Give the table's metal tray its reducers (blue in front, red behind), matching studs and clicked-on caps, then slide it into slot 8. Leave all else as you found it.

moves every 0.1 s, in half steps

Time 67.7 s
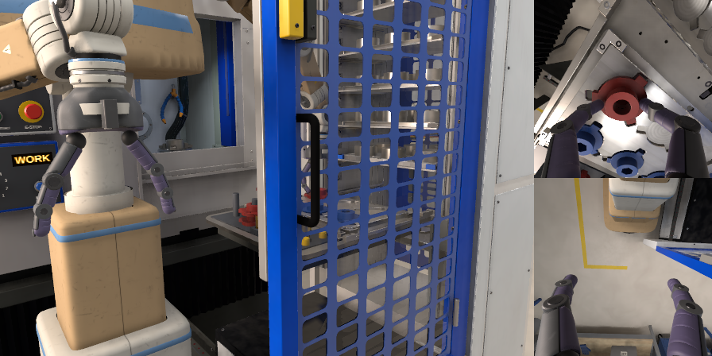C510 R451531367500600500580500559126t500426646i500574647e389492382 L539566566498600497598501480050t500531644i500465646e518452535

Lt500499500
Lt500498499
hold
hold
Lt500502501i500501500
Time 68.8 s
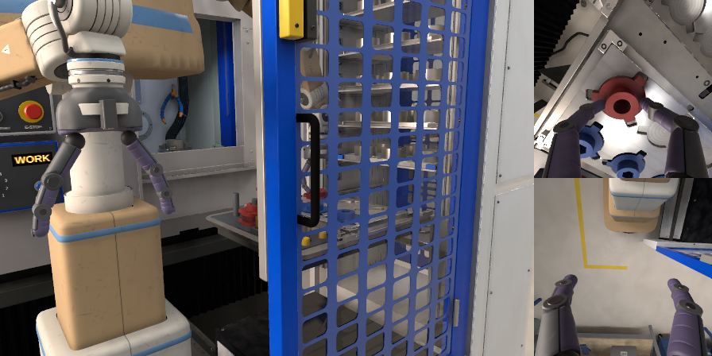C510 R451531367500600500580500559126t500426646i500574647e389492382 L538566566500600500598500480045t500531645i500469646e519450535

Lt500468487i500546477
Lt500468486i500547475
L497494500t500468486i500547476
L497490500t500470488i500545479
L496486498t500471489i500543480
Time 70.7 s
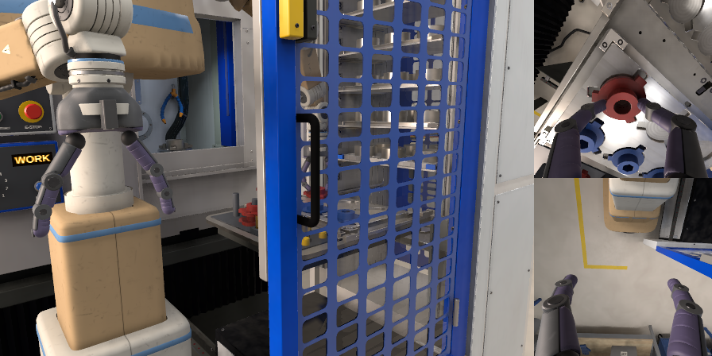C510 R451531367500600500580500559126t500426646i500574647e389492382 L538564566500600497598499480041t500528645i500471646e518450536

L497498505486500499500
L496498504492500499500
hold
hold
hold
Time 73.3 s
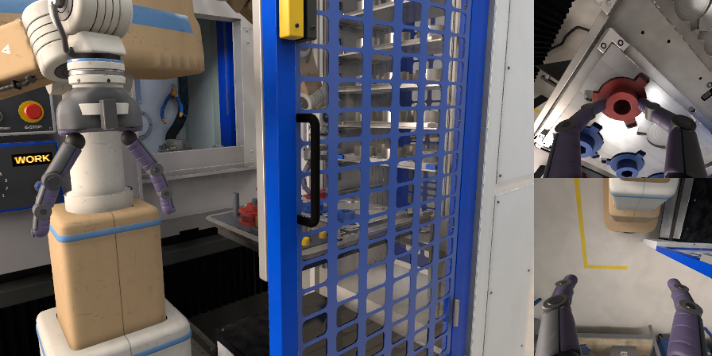C510 R451531367500600500580500559126t500426646i500574647e389492382 L539567566498600497598501481041t500528645i500470647e517454535

Li500536486
hold
hold
Lt500489497i500519495
Lt500501500i500501500
Lt500502500i500498500
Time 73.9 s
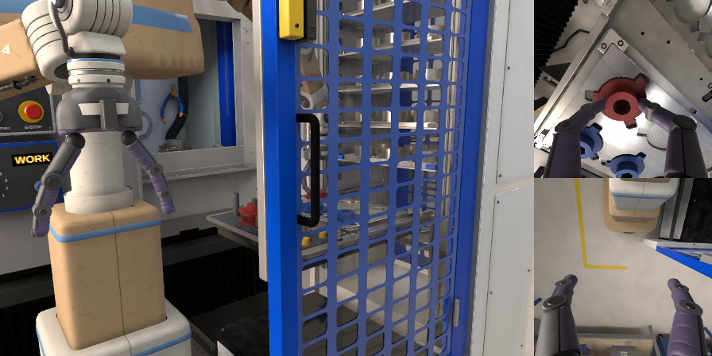C510 R451531367500600500580500559126t500426646i500574647e389492382 L539567566498600499598502481043t500529645i500469647e518453534

Lt500504500i500497500
Lt500507500i500494499
Lt500507501
Li500497500
hold
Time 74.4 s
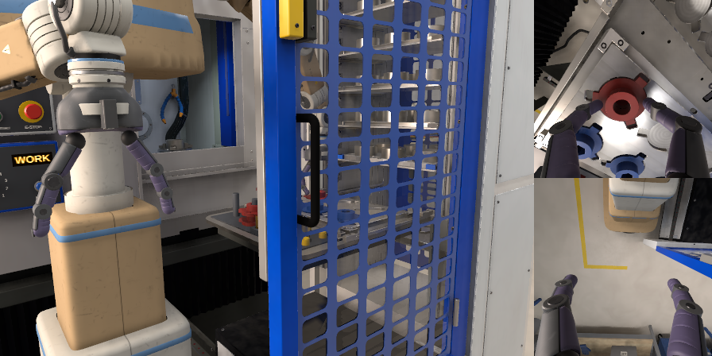C510 R451531367500600500580500559126t500426646i500574647e389492382 L539568566497600499598502481058t500537646i500463646e518453534

L495484497
L492464494
L477448477
L455442449
L434446425500500500500
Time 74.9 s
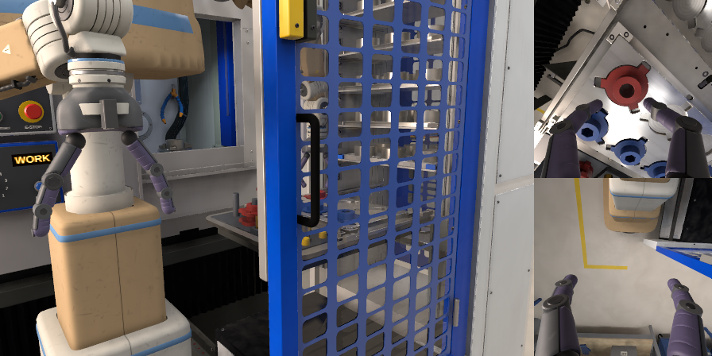C510 R451531367500600500580500559126t500426646i500574647e389492382 L535559561498600499598502481058t500538646i500463647e525441532

L426456413
L423468410499500499500
L423478410
L421484410
L422488409500500500500
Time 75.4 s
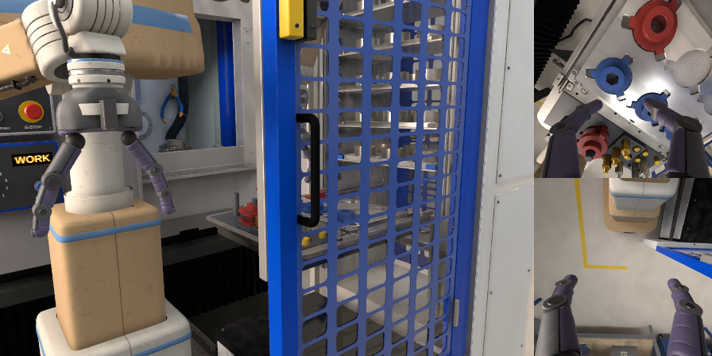C510 R451531367500600500580500559126t500426646i500574647e389492382 L516552539499600500598501481058t500538646i500463647e533430525

L421492407
L422496409
L422502409
L422508412499500499500
L433516421
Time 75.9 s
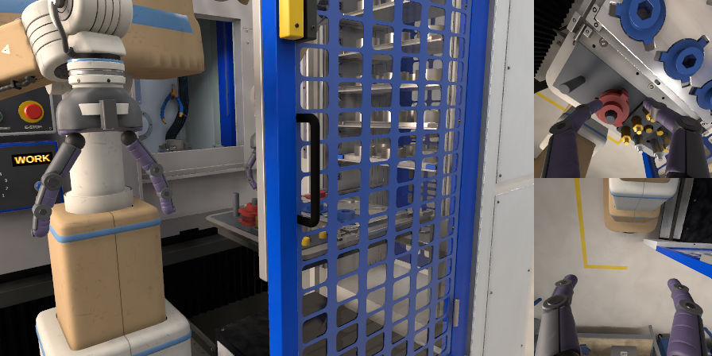C510 R451531367500600500580500559126t500426646i500574647e389492382 L496552516500600500598500481058t500538646i500463647e529437529

L451524445
L471522467
L487512485
hold
hold
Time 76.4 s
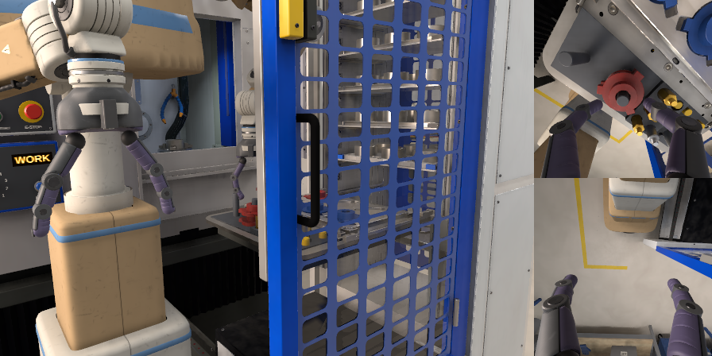C510 R451531367500600500580500559126t500426646i500574647e389492382 L490557507500600500598500481058t500538646i500463647e524446532

hold
hold
L497498503
L498500504
hold
L497498503
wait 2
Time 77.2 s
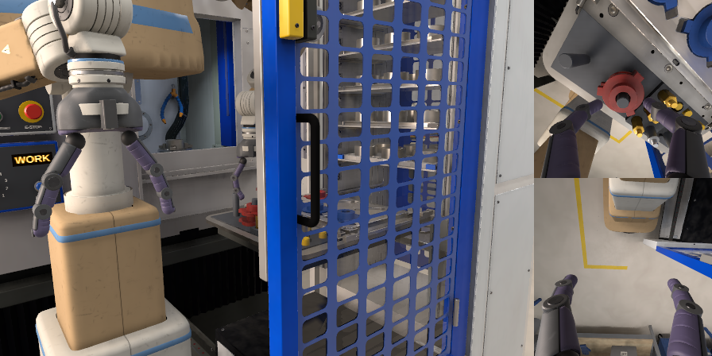C510 R451531367500600500580500559126t500426646i500574647e389492382 L490557508500600500598500481058t500538646i500463647e524445532

L497510500
L496524498
L497528497
L497524500
L497512500
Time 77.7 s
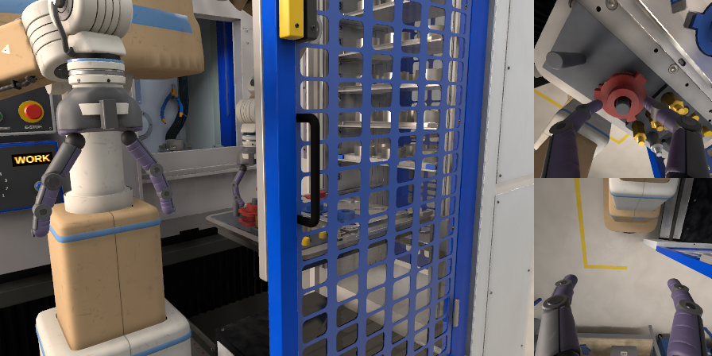C510 R451531367500600500580500559126t500426646i500574647e389492382 L490562508500600500598500481058t500538646i500463647e521450533

hold
L497498500
Lt500495500i500505500
hold
Lt500495500i500505500
Lt500495500i500505500
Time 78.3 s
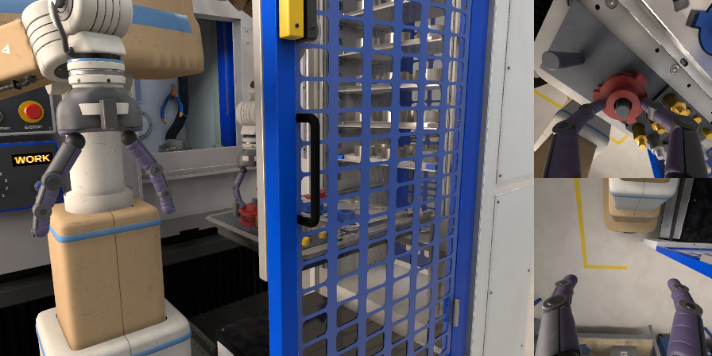C510 R451531367500600500580500559126t500426646i500574647e389492382 L490563508500600500598500481049t500533646i500467647e521450533

Lt500495500i500505500
Lt500492498i500512497
Lt500479493i500531489
Lt500468487i500545478
L497494500t500470488i500543479
L497478500t500471489i500542481
L499462501t500474490i500539483
L497450500t500475491i500537485
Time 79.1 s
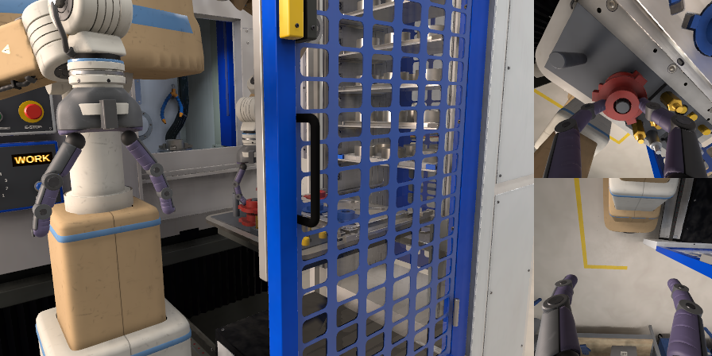C510 R451531367500600500580500559126t500426646i500574647e389492382 L490559508500600500598500481041t500528645i500471646e522447533

L496444501t500476492i500536486
L497450503t500477492i500535486
L501462504i500534487
L511470506
L523472514
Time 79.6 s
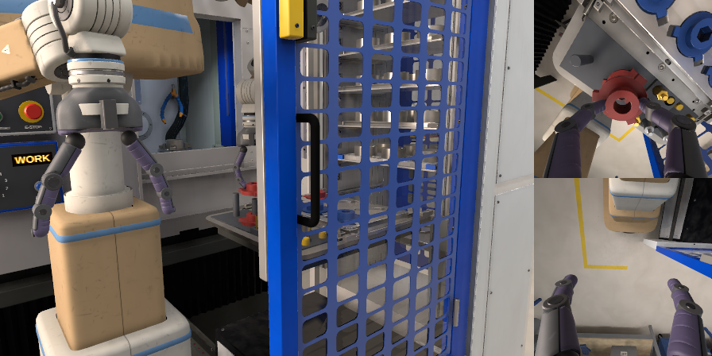C510 R451531367500600500580500559126t500426646i500574647e389492382 L491549508500600500598500481041t500529645i500471646e528439530

L548476527
L571482541
L588490551500502500500
L593498554
L596506554
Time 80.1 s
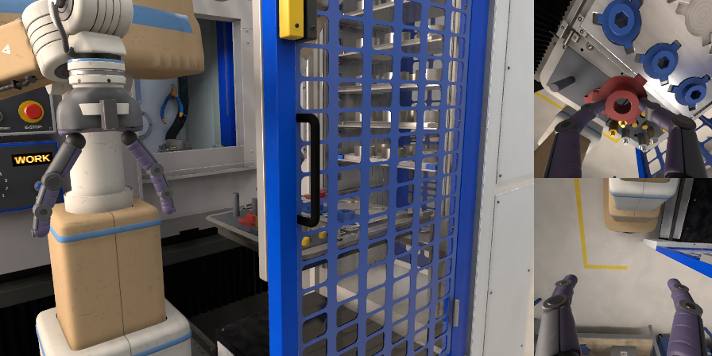C510 R451531367500600500580500559126t500426646i500574647e389492382 L510546518500600499598500481041t500529645i500471646e536425520

L596512554
L600516556
L596518554
L595524553
L592528552
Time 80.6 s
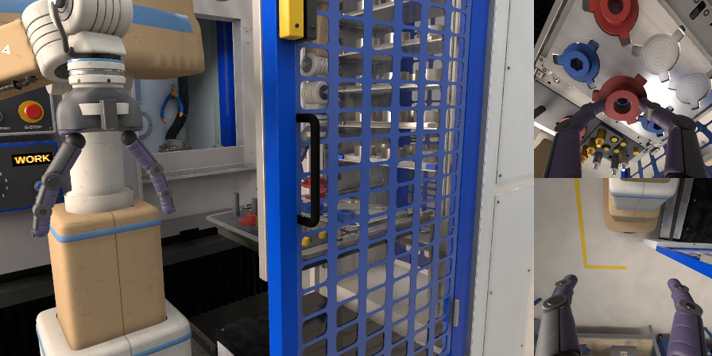C510 R451531367500600500580500559126t500426646i500574647e389492382 L535551532499600499598501480041t500529645i500471646e536426520

L593536551501502499500
L588540548
L564542537
L538540525
L515524511
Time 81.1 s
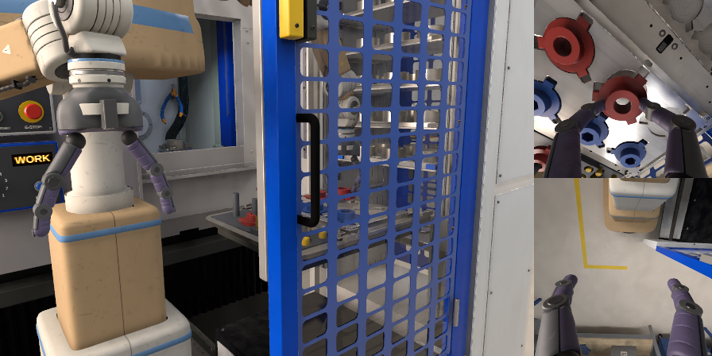C510 R451531367500600500580500559126t500426646i500574647e389493382 L554562542499600499598501480041t500529645i500471646e529442528

hold
L497496500
hold
hold
hold
L496496498
